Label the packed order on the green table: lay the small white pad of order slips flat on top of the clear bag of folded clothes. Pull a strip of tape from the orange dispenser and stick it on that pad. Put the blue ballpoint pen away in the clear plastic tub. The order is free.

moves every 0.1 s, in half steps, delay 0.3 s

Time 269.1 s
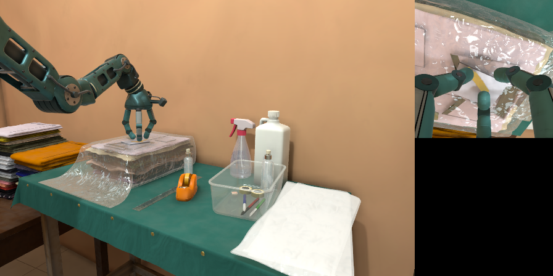C512 R441553504498600500426499433032t500475653i521512653m479512653e409514432

R500510502
R500510500
R500508500
R500510498
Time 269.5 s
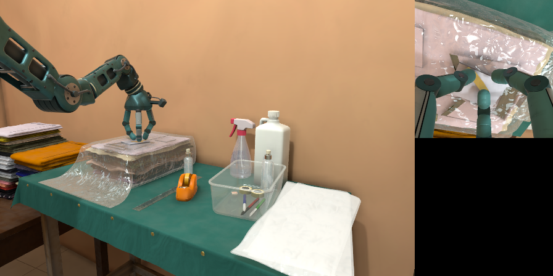C512 R440555504498600499426498433026t500478652i518510652m482511652e409513432

R498510498
R498512498
R498514500
R498516500m499501500
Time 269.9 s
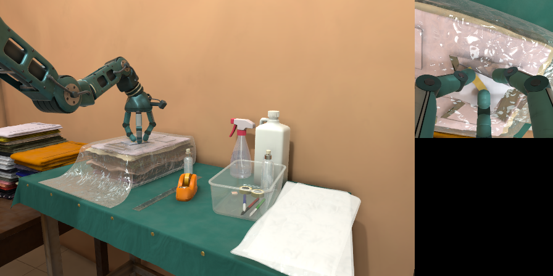C512 R441556504499600500426499433027t500478653i519511653m482511653e408514432

R498516500
R498516498
R498516498m498501501
Rm498501501
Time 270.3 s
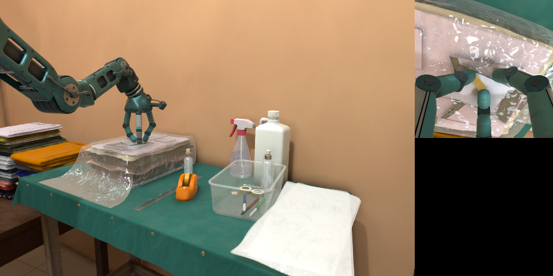C512 R440556504499600500426499433025t500479652i519511653m482510652e408514432

hold
Rm497502502
hold
Rt500499500
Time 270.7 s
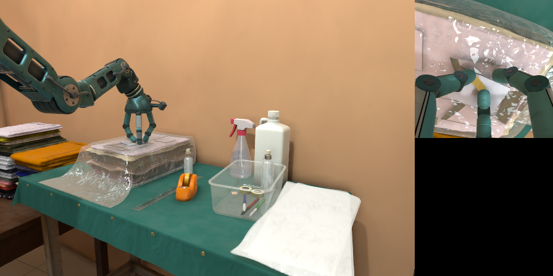C512 R441557504499600500426499433026t500478652i519511653m482510651e408514431

Rm496502502
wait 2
Rt500499501m495503503
R498514498
R498518498
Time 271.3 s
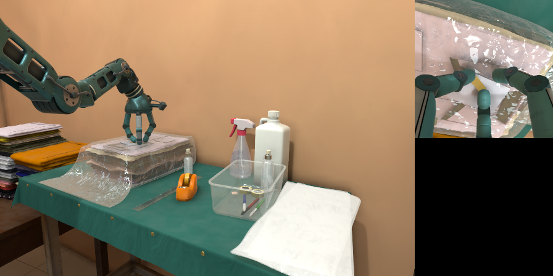C512 R440557504499600500426499433026t500478652i519511653m482510651e408514431

R498520498m494503503
R498522498
R498524498m494504503
hold
Rt500499501m493504503
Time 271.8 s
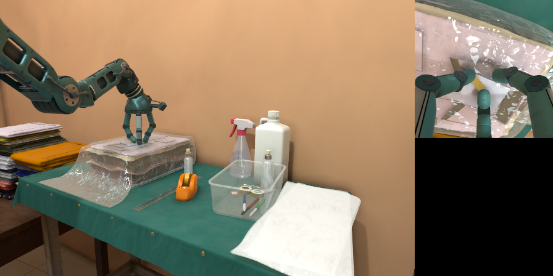C512 R440557504499600501426500433026t500478652i519511653m482510652e408514431

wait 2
Rm493504504
R501502504500500500500m493504504
hold
Rm493504503
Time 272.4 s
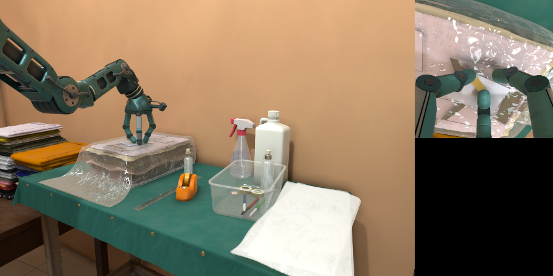C512 R440557505499600501426500433026t500478653i519511653m482510652e408514431

Rt500500499
Rt500501499
hold
R500502502500500500500
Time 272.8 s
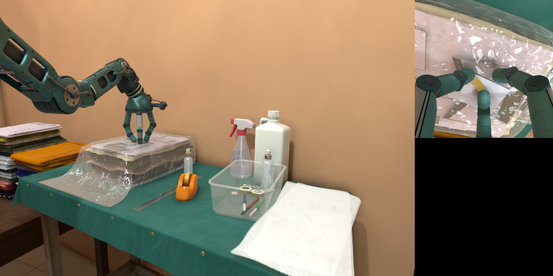C512 R441556505499600502426500433028t500477653i519511653m480511653e409514431

hold
Rm495503502
R500506500
Rm497502501
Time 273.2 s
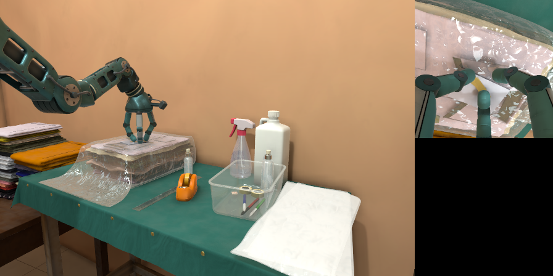C512 R441556505498600502426500433028t500478652i519511653m479512654e409514432

R500500502500500500500
Rm498501501
R500502500
Rm499500500
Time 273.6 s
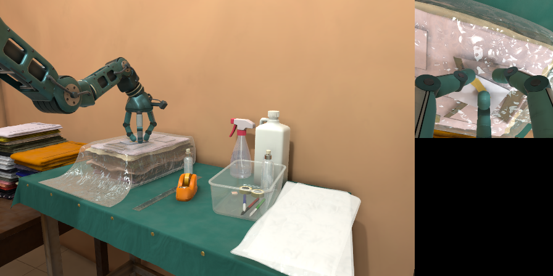C512 R441556505498600502426500433029t500478652i519511653m479512653e409514432

Rm500500499
Rm501500500
R500504500t500497500i503502500m498501500
R499518496496500499500t500495500i505503500m496503500
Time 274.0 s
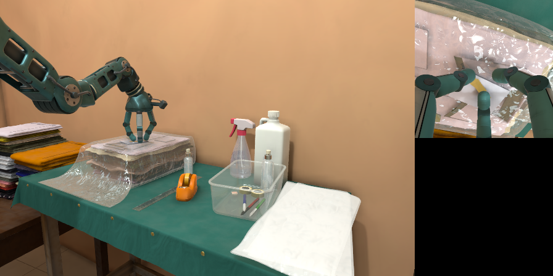C512 R441555506498600502426500433029t500478652i519511653m478513654e409514431

R495530489494500499500t500495500m495503500
R495530489
R497526490m494504502
R499518496m493504503
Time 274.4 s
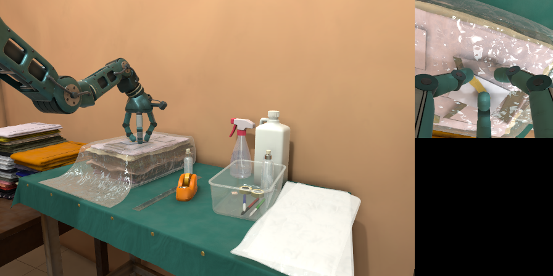C512 R441556505498600502426500433034t500474652i522513653m479512651e409514432

R497518496m492505504
R495518495m491505505
hold
R495516493m490506506
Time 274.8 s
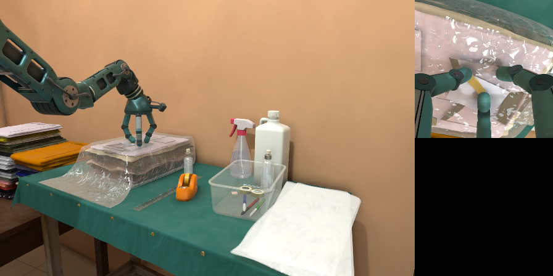C512 R440558504498600501426500433035t500473652i524514653m479512650e408515431

R495516493m489506506
hold
Rm488507505
Rm488507505
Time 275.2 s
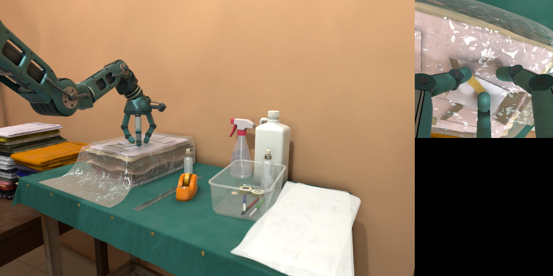C512 R440558504499600502426500433036t500473652i524514653m479512651e408515430

Rm487507505
hold
R497516496m486508506
R494514497
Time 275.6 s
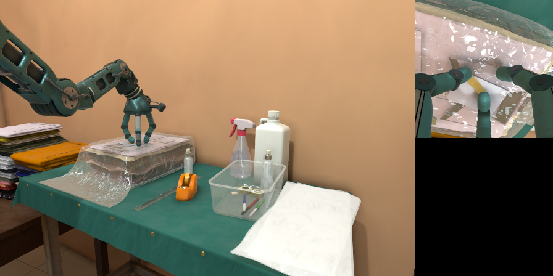C512 R440558504498600502426500433036t500473652i524514653m479512651e408515430

R494512497m486508505
R494510497m486508505
R496508498
R496508499
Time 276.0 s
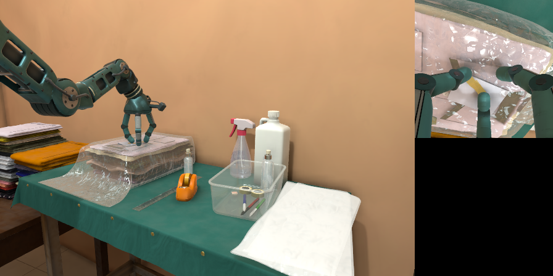C512 R440557504498600501426500433037t500473652i524514653m477513652e408515430

R494508499
R494508499m488507503
R496508499m489506502
R496506499
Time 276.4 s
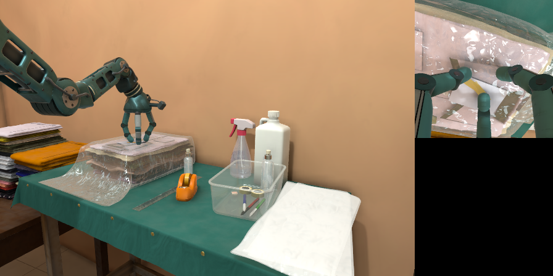C512 R440556503498600501426499433039t500473652i524514653m475514654e408515431

R496504499m493504501
R496500499m495503501
R498496500498500500500m498501500
R500488500m501500500
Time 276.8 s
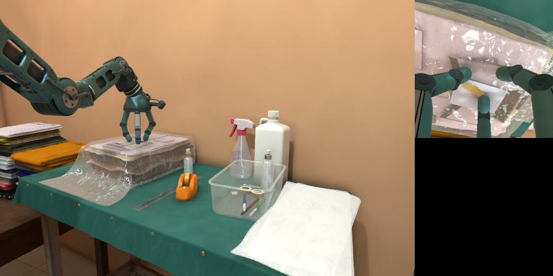C512 R440555503498600500426499433043t500473652i524514653m470517655e408515431

R500480502m503498499
R500472502m507496498
R500472502m507496498
R500474500
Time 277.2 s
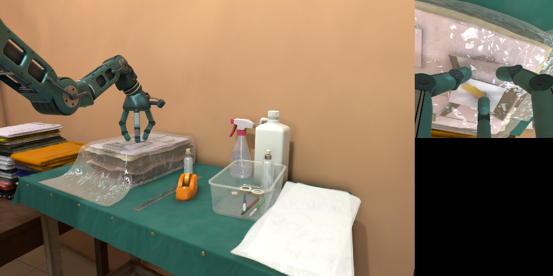C512 R439554503498600499426498433044t500473652i524514653m468518655e408515431

R500482500m503498499
R500488500
R500494500
hold
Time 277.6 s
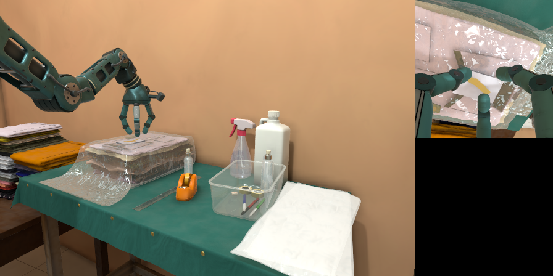C512 R439549503498600500426499433039t500473652i524514653m475514653e408513432

hold
R509492491508512499500t500497500i503501500m498501500
R518486484516524498500t500492500i507504500m493504500
R529486478518532498500t500487500i512507500m488507500
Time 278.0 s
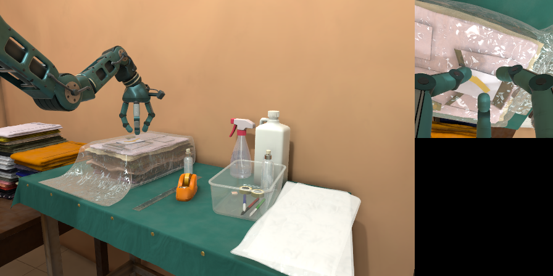C512 R439548503498600499426498433038t500473652i524514653m476514652e408512433

R533486480518534500500t500487500i511507500m489507500
R539490483518534502500t500492500
R540492487518534504500
R544496490515534506500
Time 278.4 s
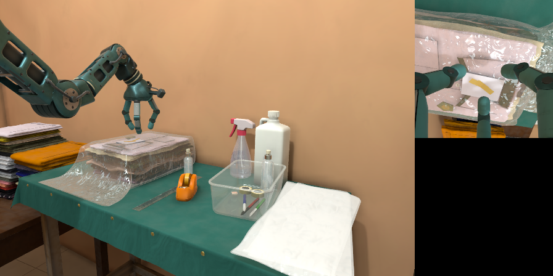C512 R443545501500600510416505446058t500462652i532519653m468519653e409516430

R547496492515536506500
R549498492515536506500
R549500492515536508500
R549502492513534510500
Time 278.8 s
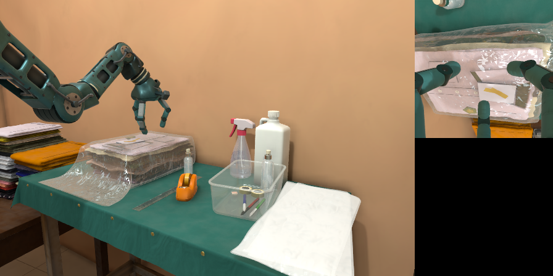C512 R452543498501598522405508469069t500457652i537522653m463521653e412519426

R549504492513534512500
R548506490511536511500
R546508488510536513500
R542508485508534515500
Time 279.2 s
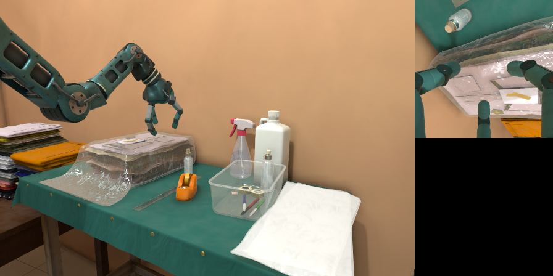C512 R462543497501595532400503494070t500457652i537522653m463521653e416518425

R541506481506534517500
R536506474504534517500
R534508470504534519500
R531508466504534519500
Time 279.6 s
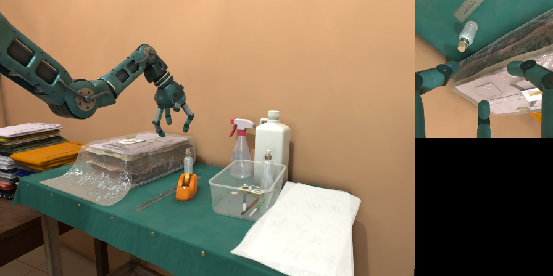C512 R471545495500593538402493519070t500457652i537522653m463521653e421516424

R527508461501534520500
R522508456499532522500
R518510456497532522500
R516512454497532522500
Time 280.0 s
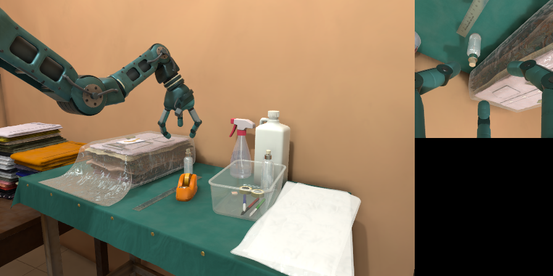C512 R478546488498591541412479542070t500457652i537522653m463521653e427513423

R512514451495532522500
R510518451495530524500
R508522455495530524500
R508526457493530523500
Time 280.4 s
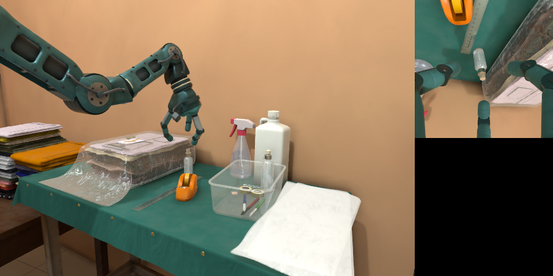C512 R481549479493591541428467561070t500457652i537522653m463521653e432512420

R503530458493530523500
R501536460493526521500
R497544461494520515500
R496550469497510510500
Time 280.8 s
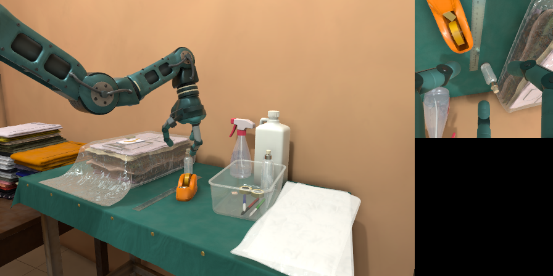C512 R483553470487591539449460576070t500457652i537522653m463521653e436512416

R495550477499504504500
R496544485
R497532494
R498518498
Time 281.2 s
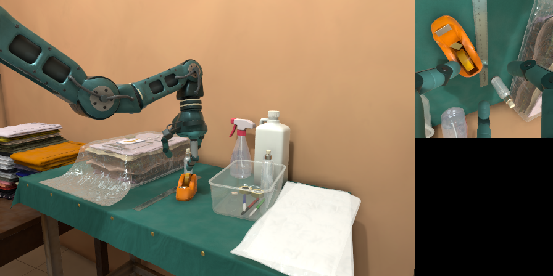C512 R482562463482591538463458582070t500457652i537522653m463521653e438514412

hold
hold
R500500500
R500502500
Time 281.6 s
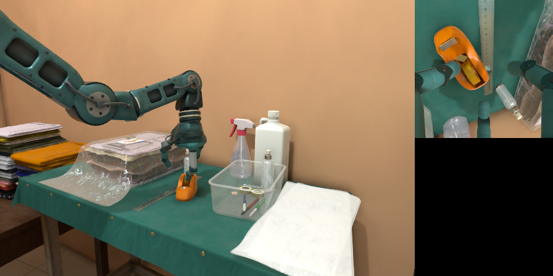C512 R482568461482591539463458583070t500457652i537522653m463521653e436517410

R500510500
R500518502
R500522502
R500518502
R500514500
R500508500
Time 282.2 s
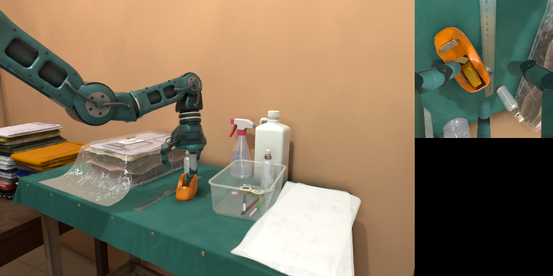C512 R482570461482591538463458583070t500457652i537522653m463521653e436517410

hold
hold
hold
R498502500
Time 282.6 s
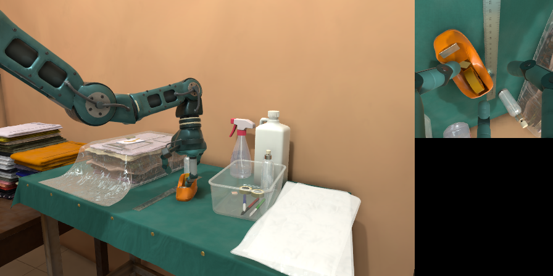C512 R482573462482591538463458583070t500457652i537522653m463521653e436517410

hold
R498502500
R498502500
hold
hold
Rt500498501
hold
hold
Rt500497500
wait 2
Rt500497501
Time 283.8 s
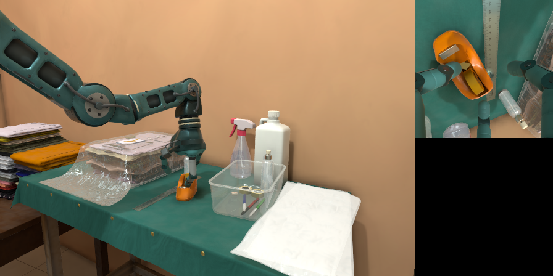C512 R481573462482591538463458583069t500458652i537522653m463521653e436517410

Rt500496501
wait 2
R502502496t500496500
R503502494
R505502493
R505500493
R505500493t500495501
R503500492
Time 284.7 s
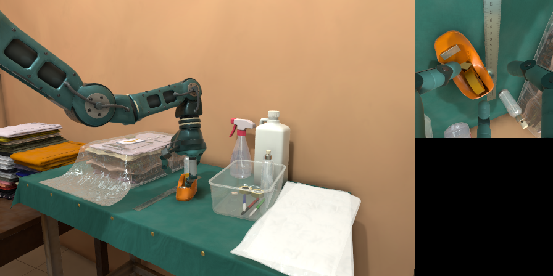C512 R482573461482591538463458583069t500457652i537522653m463521653e436517410

R503502494
hold
hold
hold
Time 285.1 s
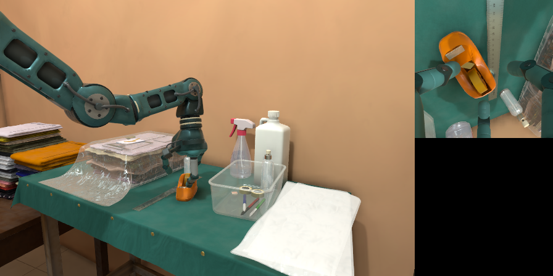C512 R483573460482591538463458583070t500457652i537522653m463521653e436518409

R500500500t500495501
R500498502
R501498506
R501500510
R501504510
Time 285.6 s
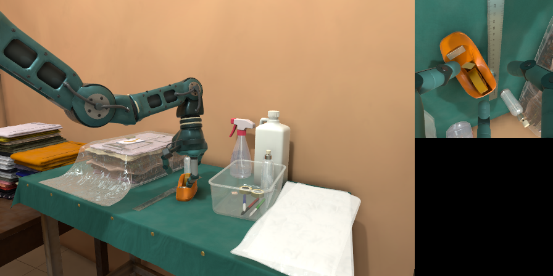C512 R483573460482591538463458583070t500456653i537522653m463521653e436518409

R501506508t500499500
R501508504
Rt500499500
R500506502t500499500
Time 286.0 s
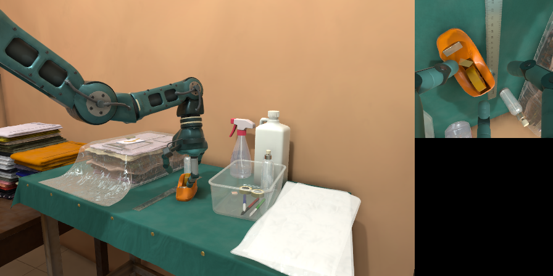C512 R483573461482591538463458583071t500454653i537522653m463521653e437516410

R500506502
Rt500499501
Rt500499501
hold
R500504498
R501502496
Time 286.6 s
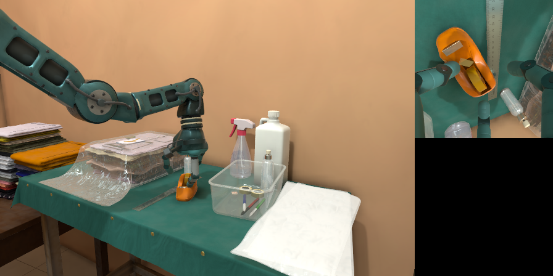C512 R483573462483591538463458583070t500457653i537522653m463521653e437516411

R501502494
R503502492t500497500
R503500490t500496500
R503500492
Rt500495501
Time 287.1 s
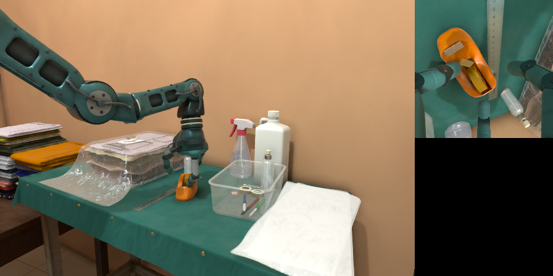C512 R483573461482591538462458583069t500458653i537522653m463521653e437516410

hold
R500502498
Rt500495501
R500502498
